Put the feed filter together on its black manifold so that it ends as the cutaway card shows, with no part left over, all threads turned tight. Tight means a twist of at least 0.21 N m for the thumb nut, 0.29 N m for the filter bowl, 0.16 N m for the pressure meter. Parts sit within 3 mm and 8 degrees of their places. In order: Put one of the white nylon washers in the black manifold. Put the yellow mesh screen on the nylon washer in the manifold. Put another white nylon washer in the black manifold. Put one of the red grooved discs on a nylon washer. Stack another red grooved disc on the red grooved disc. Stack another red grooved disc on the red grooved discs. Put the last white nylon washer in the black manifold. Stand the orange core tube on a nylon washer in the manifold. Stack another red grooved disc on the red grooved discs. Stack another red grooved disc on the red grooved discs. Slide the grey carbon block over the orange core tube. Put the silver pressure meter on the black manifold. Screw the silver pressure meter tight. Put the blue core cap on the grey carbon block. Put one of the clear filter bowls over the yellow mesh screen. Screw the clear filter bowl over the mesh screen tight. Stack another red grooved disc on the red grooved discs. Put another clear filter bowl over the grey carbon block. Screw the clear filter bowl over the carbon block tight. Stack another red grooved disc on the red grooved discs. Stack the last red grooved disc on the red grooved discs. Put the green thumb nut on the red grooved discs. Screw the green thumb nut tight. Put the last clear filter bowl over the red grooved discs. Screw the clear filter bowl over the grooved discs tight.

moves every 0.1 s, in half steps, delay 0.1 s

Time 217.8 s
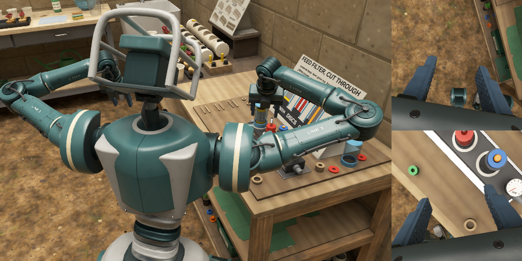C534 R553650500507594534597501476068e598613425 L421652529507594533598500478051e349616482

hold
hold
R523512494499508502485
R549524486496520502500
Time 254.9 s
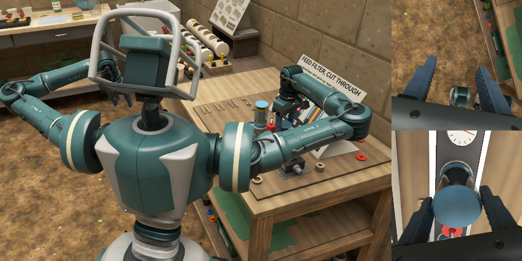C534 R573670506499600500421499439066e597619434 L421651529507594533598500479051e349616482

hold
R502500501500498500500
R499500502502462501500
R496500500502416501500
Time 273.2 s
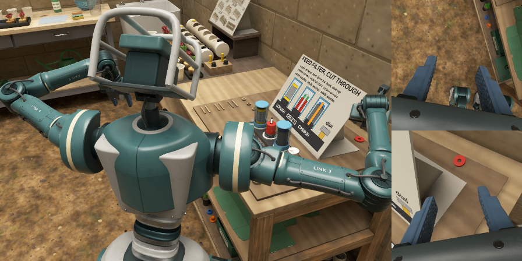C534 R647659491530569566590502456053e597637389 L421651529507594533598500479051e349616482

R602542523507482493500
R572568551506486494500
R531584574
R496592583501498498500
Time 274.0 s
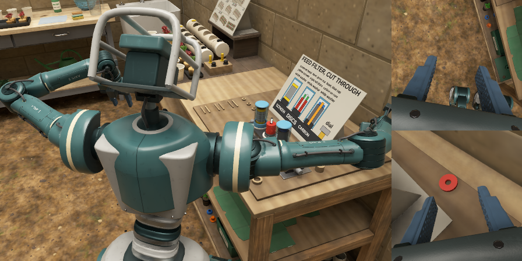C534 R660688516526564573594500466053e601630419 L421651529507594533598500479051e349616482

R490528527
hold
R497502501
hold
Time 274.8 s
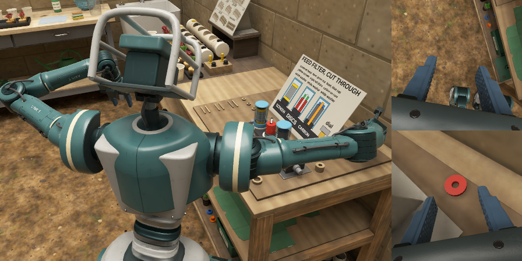C534 R659694523530564570592500460053e600632428 L421651529507594533598500479051e349616482

R507528538500522500500
R507522533498514499500e486516548 Le500502500
R508520524498506499500
R511520519
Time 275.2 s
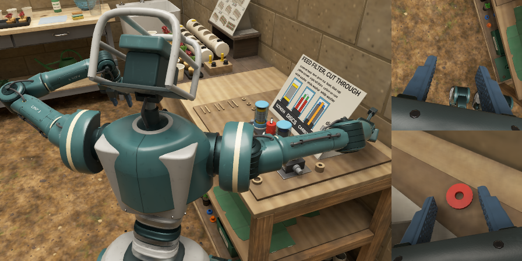C534 R660699529538565566587500451053e597635438 L421652529507594533598500479051e349616482

R511516516
R506512509
hold
hold
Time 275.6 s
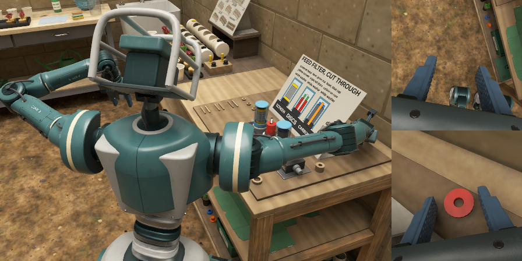C534 R662701532538565566587500451053e595639442 L421651529507594533598500479051e349616482

hold
R502500501500502500476
hold
hold
hold
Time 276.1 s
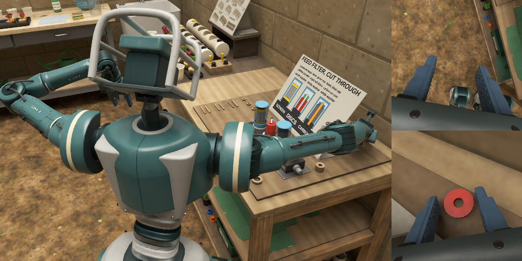C534 R662701532538565566587500450038e595639442 L421651529507594533598500479051e349616482

hold
hold
R500500500500500500493
R500500500500500500504
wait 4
R499474497
R501444491
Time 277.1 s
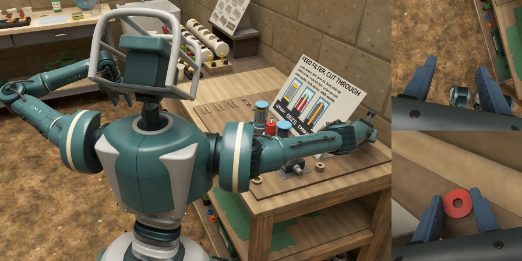C534 R662700532538565566587499450035e596637441 L421651529507594533598500479051e349616482

R508420465
R517416437500498500500e525458414
R524416411e523476386
R527422399
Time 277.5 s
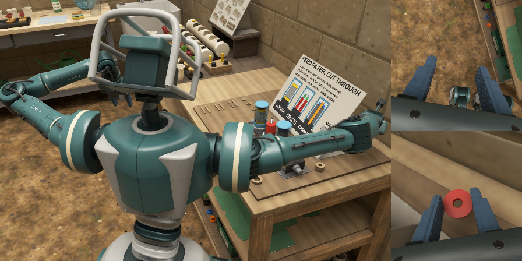C534 R666681517538565566587499450035e600628425 L421651529507594533598500479051e349616482

R520426392
R504430393
R463440414502506501500
R422452436502512501500
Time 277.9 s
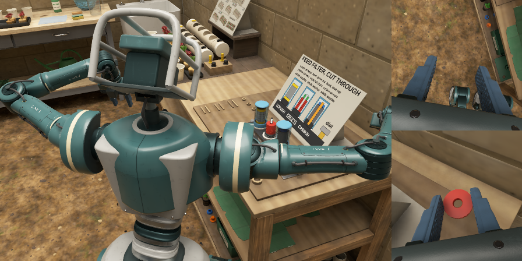C534 R664669498539565566586500449035e600632401 L421651529507594533598500478051e349616482

R393464462500516500500
R379476481500516500500
R370486492500514500500
R368488494500514500500e490512475
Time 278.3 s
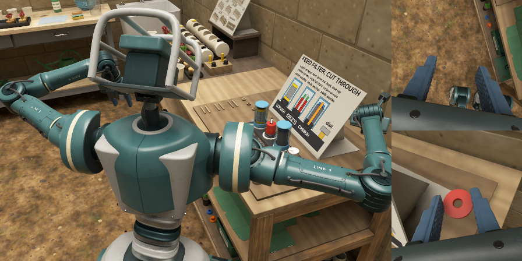C534 R640664493547564561580500440035e596638387 L421651529507594533598500479051e349616482

R370488492499514502500e496510495
R368490494501514503500
R368490498501516503500
R367490503499516502500
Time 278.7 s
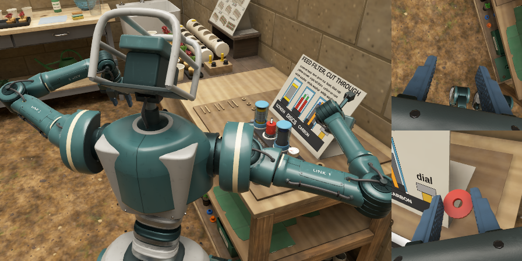C534 R613661492553564556572500431035e596638387 L421651529507594533598500479051e349616482

R372488515499516502500
R376486530499518502500
R384484554499518502500
R395484575496516502500e494408679
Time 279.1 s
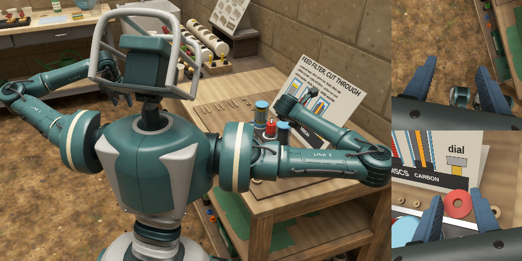C534 R588657498560564549563501422035e601626411 L421651529507594533598500479051e349616482

R414484592497516501500e467410676
R431482603500516500500
R444504602499514502500
R451528595499512502500
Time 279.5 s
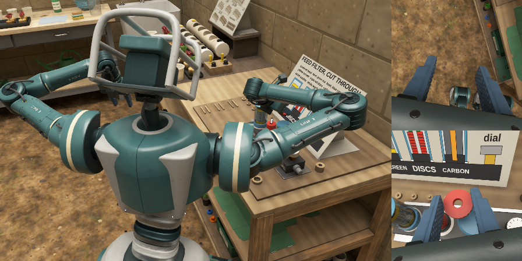C534 R572655518565565540553500415035e592612445 L421651529507594533598500479051e349616482

R469546563
R485552531502502501500
R497536508
hold
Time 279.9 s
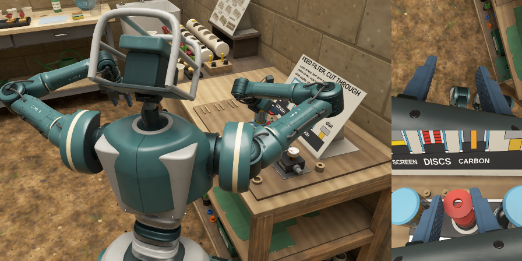C534 R568664527566565538550500413035e586615456 L421651529507594533598500479051e349616482

hold
hold
R500508500
R500516500
R500522500e497502505
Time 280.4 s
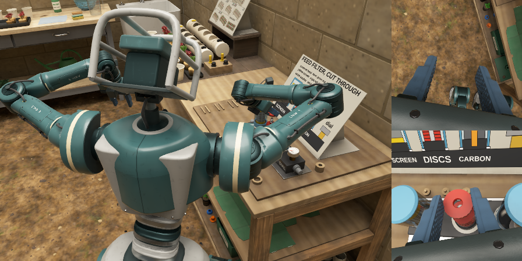C534 R568665527566565539550500414035e587615456 L421651529507594533598500479051e349616482

R500522500
R500520500
R501522498
R501522498
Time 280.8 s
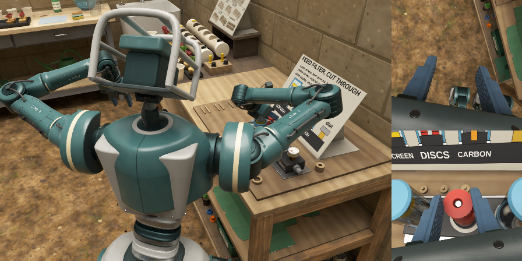C534 R568669527566565539550500414035e586616457 L421651529507594533598500479051e349616482

R500522500
R500522500
R500520500
R498514499
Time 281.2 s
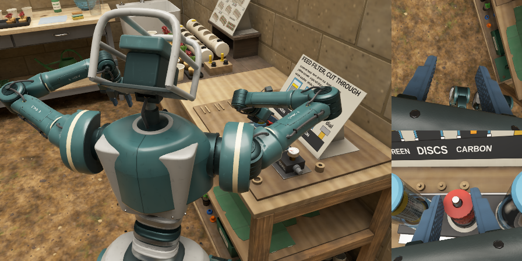C534 R568674527566564539550500414035e586619458 L421651529507594533598500479051e349616482

hold
hold
R500504500
R500500500500500500500
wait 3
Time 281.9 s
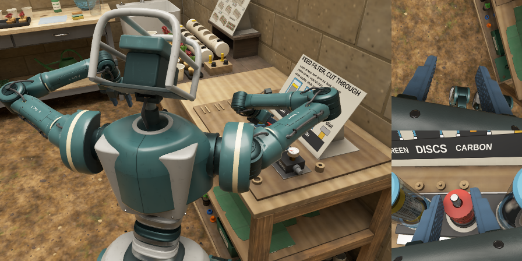C534 R568674527567564539550500413035e586619458 L421651529507594533598500479051e349616482

R500502500500500500514
hold
hold
hold
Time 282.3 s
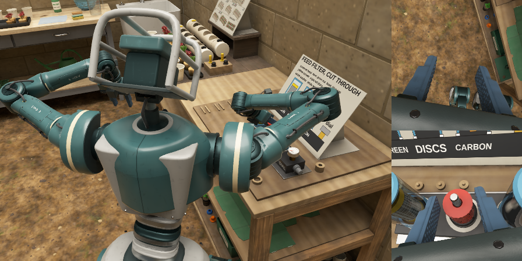C534 R568675527567564539550500413049e586619458 L421651529507594533598500479051e349616482

hold
hold
R494478501499500502504
R489456502496496502500
R473448504487478501500
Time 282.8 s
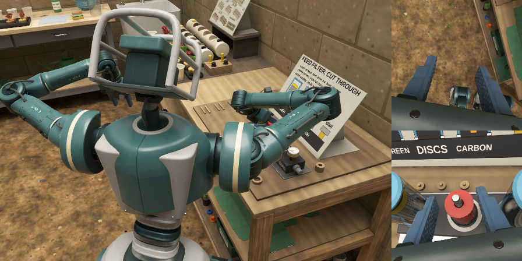C534 R567670527566565539551500414049e586617458 L421651529507594533598500479051e349616482

R459456505477458499500
R444470506467442500500
R431486508463432502500
R417512506461428501500e491484506
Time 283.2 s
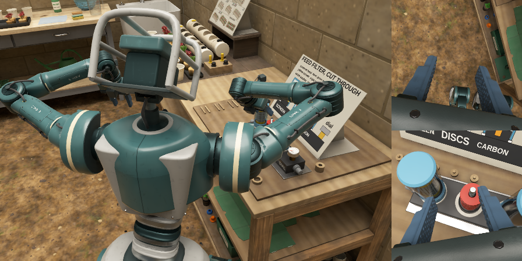C534 R556664529548575545579484441053e586612455 L421651529507594533598500479051e349616482

R412532503461426501500
R428538501461426501500
R446538499458426502500
R459538497460428500500
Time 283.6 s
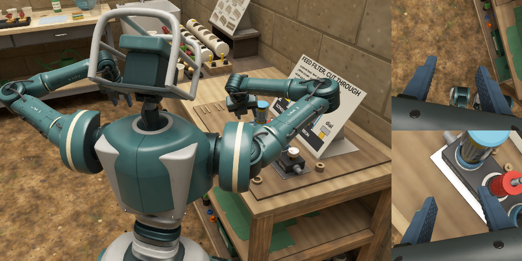C534 R541671529524588541597476496053e584612458 L421651529507594533598500479051e349616482

R457540496461426501500
R456542495460426503500
R458544495460426503500
R461546494461430501500
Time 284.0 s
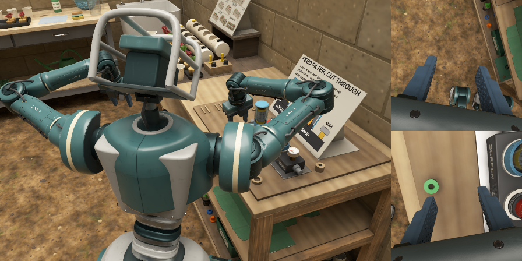C534 R532680528506598520584484551053e581616464 L421651529507594533598500479051e349616482

R463544495467436500500
R470536495474450500500
R479526496481464500500
R489514498490480501500
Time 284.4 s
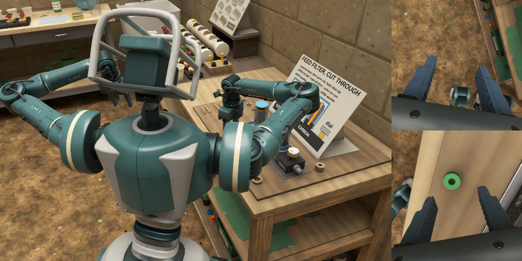C534 R525687527501600501559499581053e574621472 L421651529507594533598500479051e349616482

hold
hold
hold
R501518498500502500490
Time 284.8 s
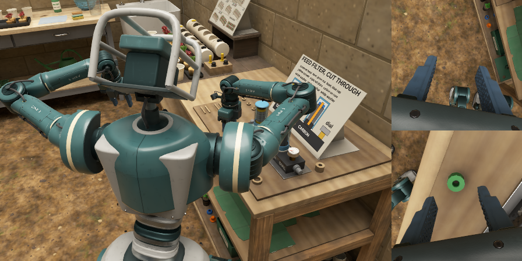C534 R525688527501600500556500583053e574621472 L421651529507594533598500479051e349616482

R501536498e498510503
R499546497502502501500
R498542499
R499538497
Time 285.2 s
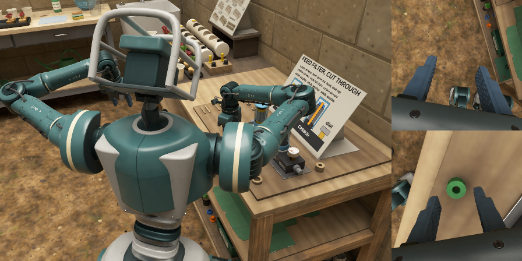C534 R525696527501600500557500582043e574624472 L421651529507594533598500479051e349616482

R500530500
R500526500
R500524500
R500516500
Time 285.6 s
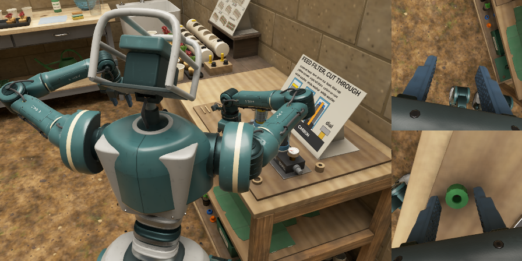C534 R525702527501600500557500582043e573627473 L421651529507594533598500479051e349616482

hold
hold
hold
R500500500499500502474
hold
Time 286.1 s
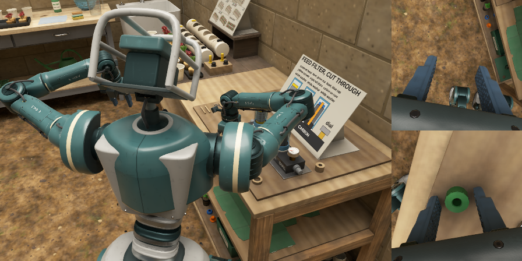C534 R525703527500600500557500582042e573628473 L421651529507594533598500479051e349616482

R500500500500500500500
hold
hold
hold
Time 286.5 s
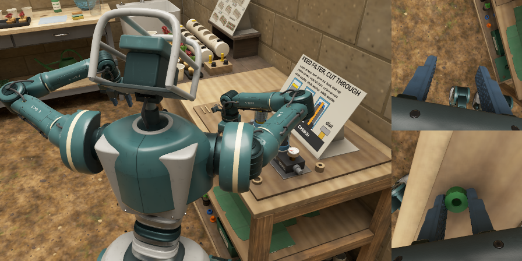C534 R525703527500600500557500582026e573628473 L421651529507594533598500479051e349616482

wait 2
R504476500
R513450501500498500500
R533426500500488500500
R552412500500474500500
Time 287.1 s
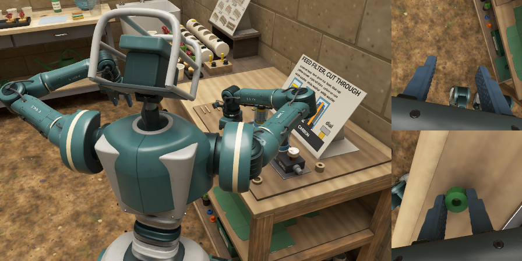C534 R528694527500600500555500584026e576624471 L421651529507594533598500479051e349616482

R568402501500468500500
R575404501500468500500
R587416501499468497500e529468459
R597428501499466497500e527472458
